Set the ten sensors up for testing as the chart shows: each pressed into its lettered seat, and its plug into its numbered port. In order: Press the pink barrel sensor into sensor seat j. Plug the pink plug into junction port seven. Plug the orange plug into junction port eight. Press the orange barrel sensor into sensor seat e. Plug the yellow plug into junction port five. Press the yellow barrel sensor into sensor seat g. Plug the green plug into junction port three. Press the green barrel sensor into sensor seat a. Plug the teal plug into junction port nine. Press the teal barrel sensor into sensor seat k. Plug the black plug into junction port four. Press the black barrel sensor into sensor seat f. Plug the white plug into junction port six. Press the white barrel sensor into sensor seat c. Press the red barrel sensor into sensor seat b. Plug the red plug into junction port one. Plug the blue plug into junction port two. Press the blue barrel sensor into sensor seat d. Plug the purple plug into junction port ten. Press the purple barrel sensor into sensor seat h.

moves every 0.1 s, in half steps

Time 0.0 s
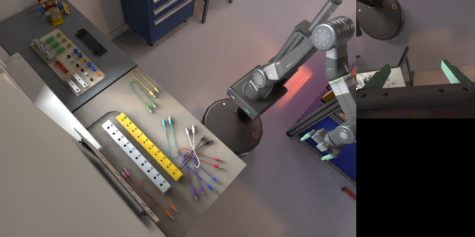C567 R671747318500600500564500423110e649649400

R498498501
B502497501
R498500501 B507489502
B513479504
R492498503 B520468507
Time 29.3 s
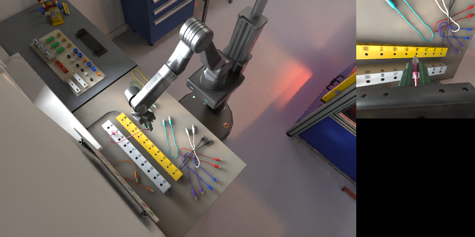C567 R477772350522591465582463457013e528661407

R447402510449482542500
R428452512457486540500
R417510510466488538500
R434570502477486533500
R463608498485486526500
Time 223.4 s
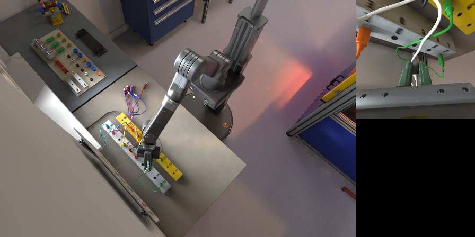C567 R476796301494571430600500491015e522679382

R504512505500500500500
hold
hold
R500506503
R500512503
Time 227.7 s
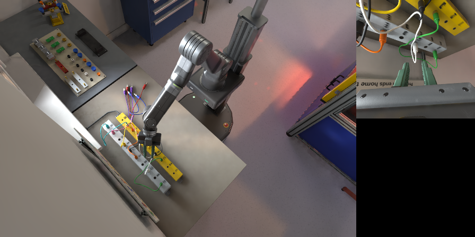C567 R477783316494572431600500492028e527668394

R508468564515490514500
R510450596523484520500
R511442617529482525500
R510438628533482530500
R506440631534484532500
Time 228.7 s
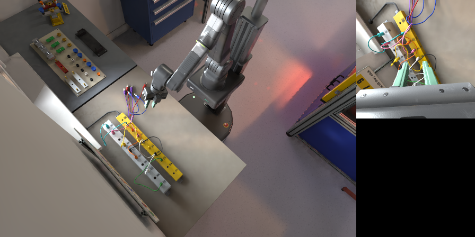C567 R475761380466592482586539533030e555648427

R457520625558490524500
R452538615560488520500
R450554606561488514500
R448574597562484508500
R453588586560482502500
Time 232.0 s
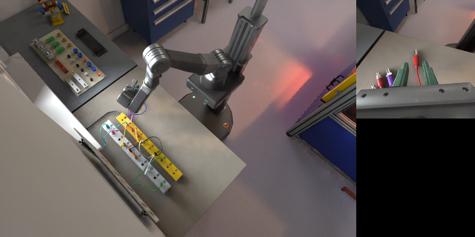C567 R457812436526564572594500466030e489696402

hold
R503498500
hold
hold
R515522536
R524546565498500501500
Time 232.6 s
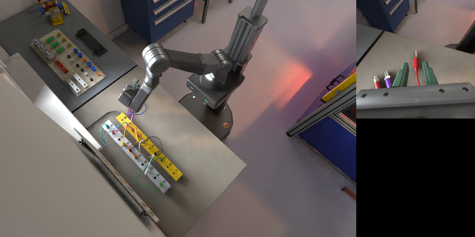C567 R459815441526564572594500466030e488696403

R520550553
R509540518
R503526500
R502512499500500500471
R503504500
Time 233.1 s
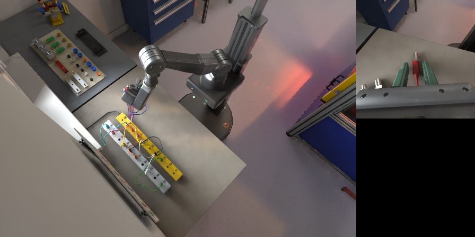C567 R460823445526564572594500466030e483702405

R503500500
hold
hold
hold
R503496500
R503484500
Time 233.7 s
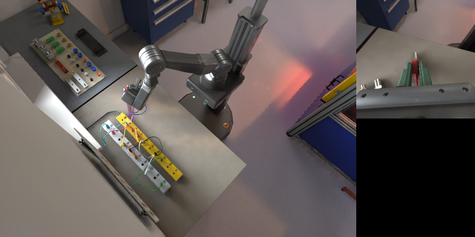C567 R461823445526564572594500466015e483702405

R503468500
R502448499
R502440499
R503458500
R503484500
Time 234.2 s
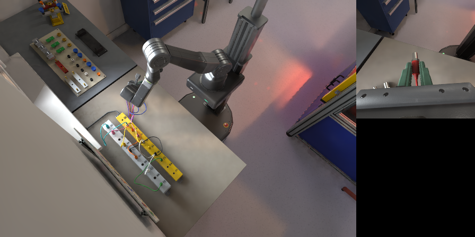C567 R460812445526565572594500466016e488693407

hold
hold
R519474485500496503500
R536452465502488506500
R548448431503478508500
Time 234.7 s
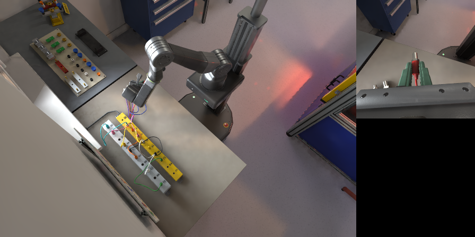C567 R464807441522565573595502470015e493688405

R552458403502470509500
R554470386503466510500
R557480386503464510500
R563488387500464510500
R567492389498464511500
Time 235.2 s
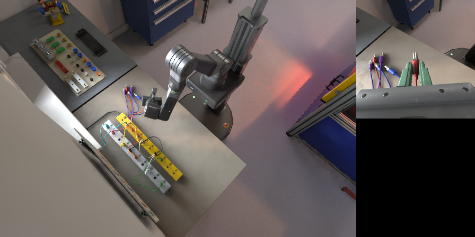C567 R478800413492564577599511500015e517679385

R573494392498462511500
R580494397497462510500
R585494400493462510500
R586496402490464513500
R590496404485464514500
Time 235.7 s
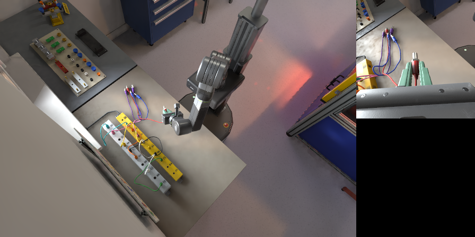C567 R499798385460563566591523533015e545676372

R592494403481466515500
R592492403472470513500
R592490400467476513500
R590486397460480510500
R586482392453486508500
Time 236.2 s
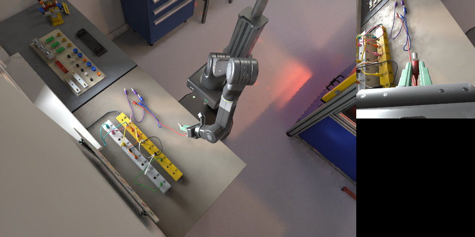C567 R524796359437569536576545546015e572671372

R583474391447490503500
R581464391444494500500
R579448395441500495500
R577434399438504492500
R568418408436506486500
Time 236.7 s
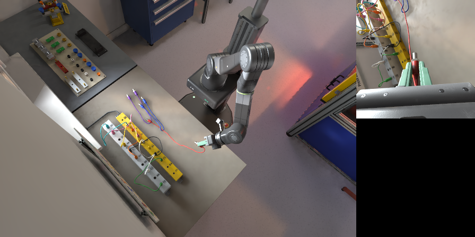C567 R546785331437578496575562521015e583663384

R560404417437508483500
R548388428437512480500
R538384438441512479500
R527406457454510482500
R518436474469506489500
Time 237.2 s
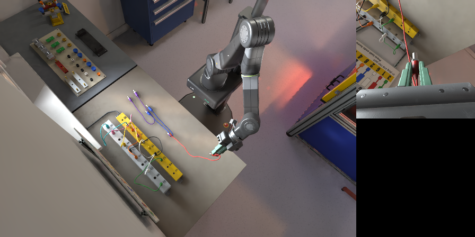C567 R558758313448576460585549483015e581653404

R508468487485502494500
hold
R498498501
R500498503498500501500
hold
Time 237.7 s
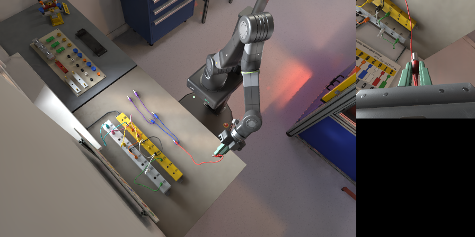C567 R559754311449574456586546479015e580652406

hold
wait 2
R497500502
R494500502
R495500504
hold
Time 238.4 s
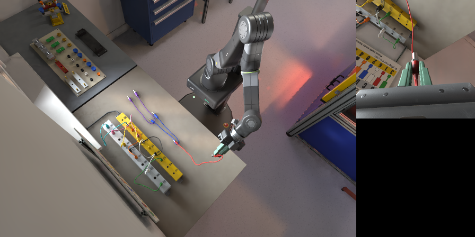C567 R559754311449574456586546478015e580652406

hold
hold
R494466502493502498500
R490428503484502495500
R484392509475502494500
R481374515471504495500
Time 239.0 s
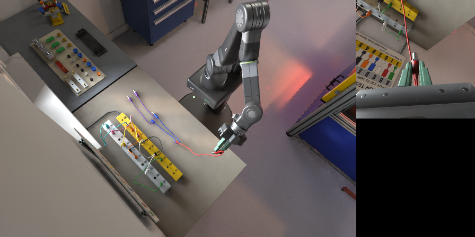C567 R557738312451569447587540472015e577649417

R476366521470506493500
R469368526470506493500
R463370533469506496500
R457372540469508496500
R454376545469510496500
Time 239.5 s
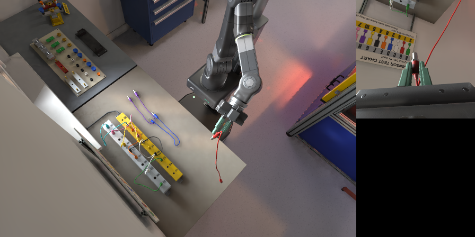C567 R548703320451555432587525457015e570645444

R453386548472510496500
R465418539480508497500
R478450524487506500500
R490478510
R497494502497500500500
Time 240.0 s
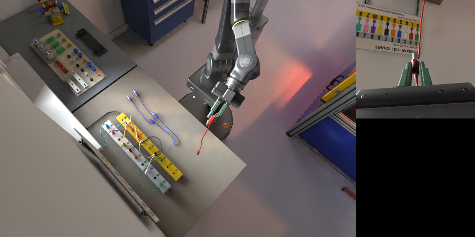C567 R541687328448547428585517450015e569647459

hold
hold
hold
hold
hold
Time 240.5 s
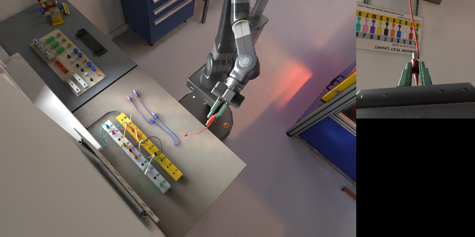C567 R541688328449546428585517450015e569647460

R500500497
hold
hold
hold
hold
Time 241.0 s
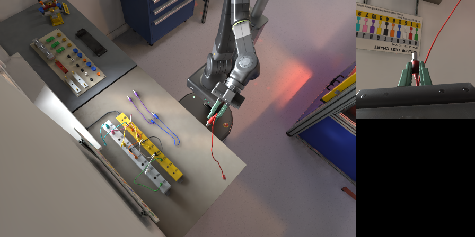C567 R541688327449546428585517450015e569647459

R488530494504506495500
R475566487507512490500
R461600479510518487500
R453618478512520483500
R445622471511524482500
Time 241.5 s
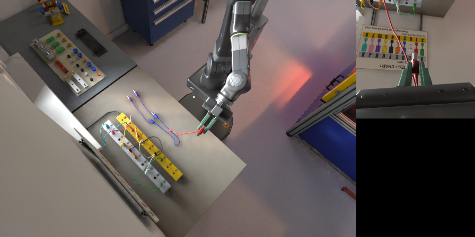C567 R533710323446558439579512440015e571645446

R442618464509526483500
R439612453508524484500
R434604447506524485500
R429598443503524488500
R428596442502522489500
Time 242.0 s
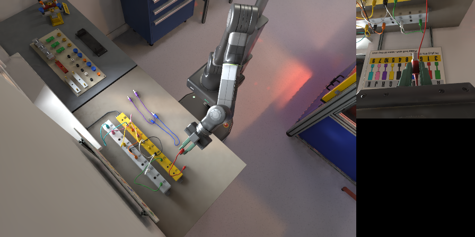C567 R515739309442569456565506424015e567650413

R428596444502520489500
R427596447501520492500
R428600454501520492500
R428604462500518493500
R430606470500516493500
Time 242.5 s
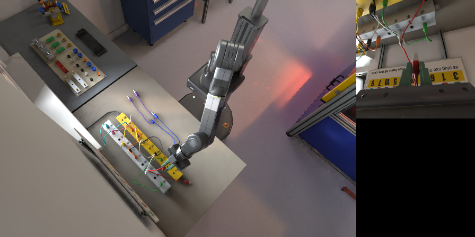C567 R496767296442574468550502414015e556664384

R435610477500516493500
R445616484499514496500
R457616493499512496500
R477592500
R494562502
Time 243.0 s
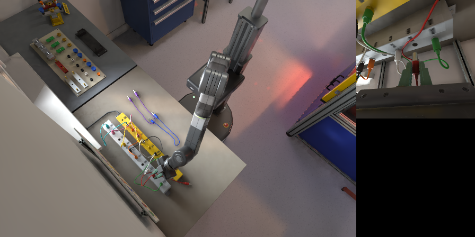C567 R485795293442577474541500409015e545682365

R502528503
R502508503
hold
hold
hold
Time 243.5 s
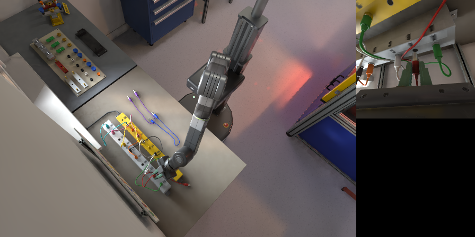C567 R485798293442577474542500409015e544685364

hold
R500496503
R501494504
hold
hold
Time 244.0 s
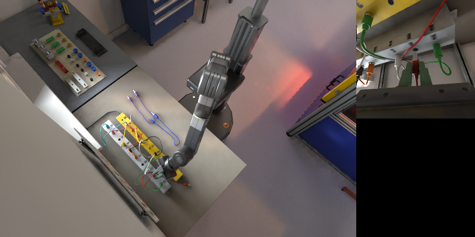C567 R485797293442577474542500409015e544684364

hold
R500506500
R500514500
R500514500
R500510500
R500510503
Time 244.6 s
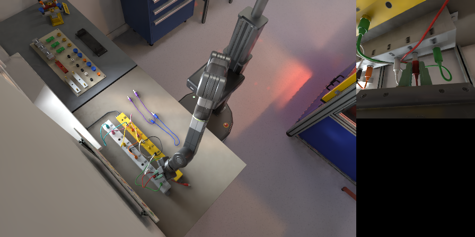C567 R485800292442577474542500409015e543686363

R500512503
hold
R500502503
hold
hold
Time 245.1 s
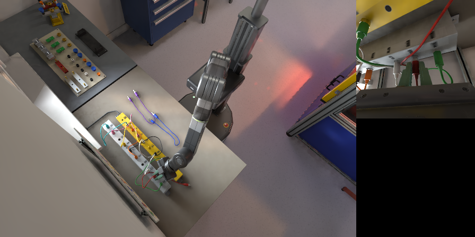C567 R485802293442577474542500409015e543687362

R500510503
R500520503
R498520501
R500512503
hold
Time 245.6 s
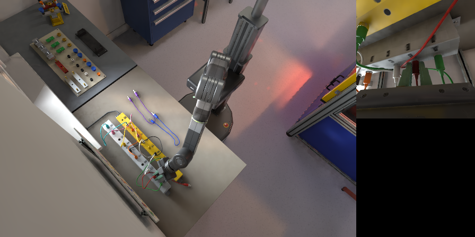C567 R485804293442577473542500409015e542689361

R500510503
R500504503
R500498503
R500496503
hold
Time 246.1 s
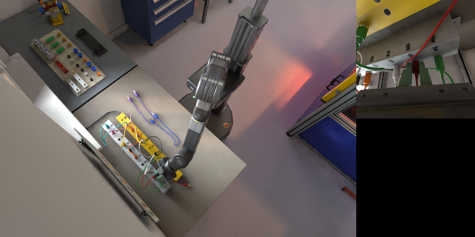C567 R485804293442577473542500409015e542689361

hold
hold
hold
hold
hold
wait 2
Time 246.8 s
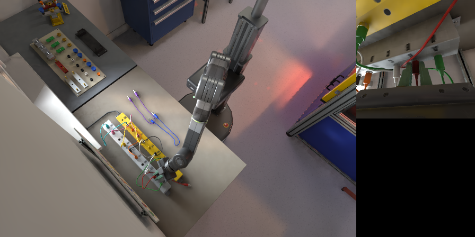C567 R485804293442577473541500409015e542689361

R500498503
R500500503500498500515
R500500503500498500512
hold
hold
R502494503
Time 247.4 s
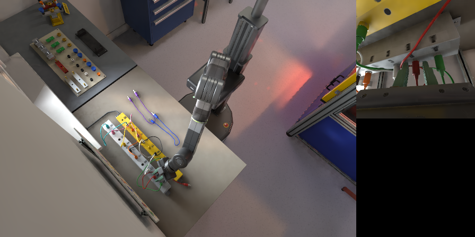C567 R485804293442577473542500409028e542689361

R517468509
R532436516
R541404521499502498500
R541388524498508497500
R528382517492520489500
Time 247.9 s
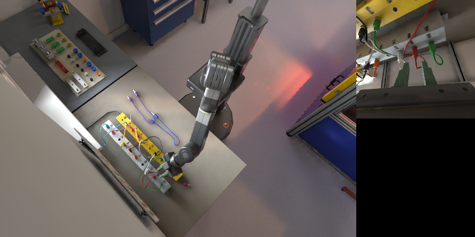C567 R492789296442577473541499409027e550675371

R514388509486530478500
R514404502485532466500
R528426497485530461500
R540466493489526453500
R547506492494522446500
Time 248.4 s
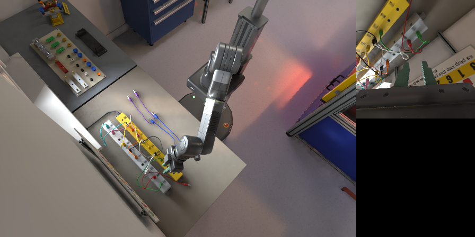C567 R499765296461589476511479403027e555666382

R550550490501518439500
R552584488503514435500
R549612488505512434500
R544624489506512435500
R545628486503510435500
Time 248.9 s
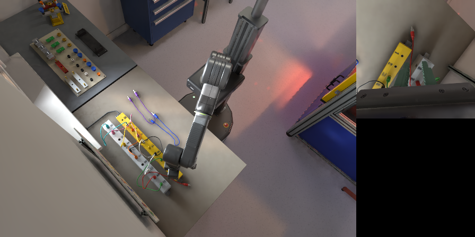C567 R513788292513597481486483402027e545678370

R545622486498510438500
R530606490496508455500
R516584495497504472500
R506548501
hold
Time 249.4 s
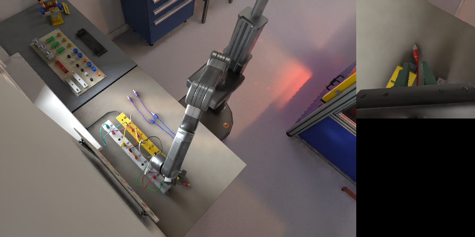C567 R520811289544587479476488404027e533697358

hold
hold
R500500503
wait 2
R500500503
hold
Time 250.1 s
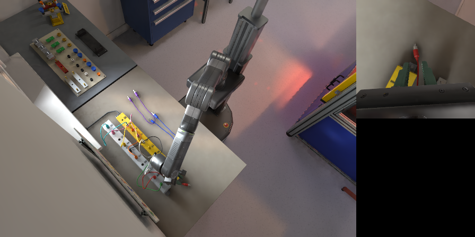C567 R520812289544587478476488404027e533697358

hold
hold
R530508487514494505500
R556520475526488511500
R554530479522490509500
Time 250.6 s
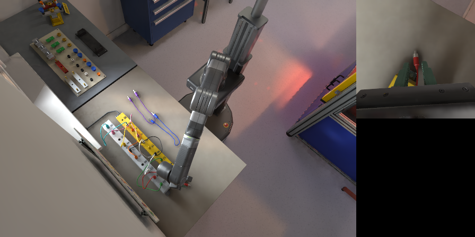C567 R525814287542590488481496402027e538700354

R530530493
R510532500501500502500
R504532502
R501524502
R501512502500500500474
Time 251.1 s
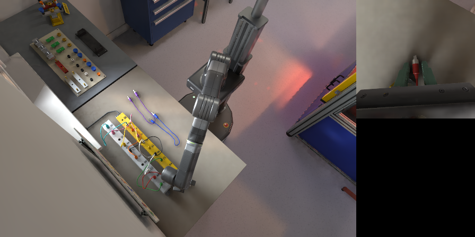C567 R529823285540591493483500402027e541706350

hold
R500500503
hold
hold
hold
